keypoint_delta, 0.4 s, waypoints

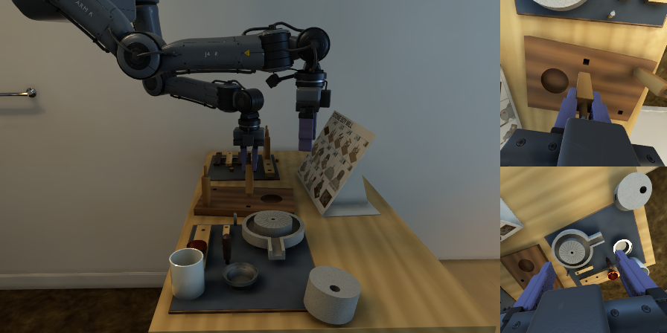R 131 214 824, 0 100 0, -24 0 -97, 94. L -5 375 1114, -1 100 0, -100 -1 9, 23. Base. Camera 528, 0 32 95, 100 1 0

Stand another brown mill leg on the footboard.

R500500500 L496513476522501498477500502
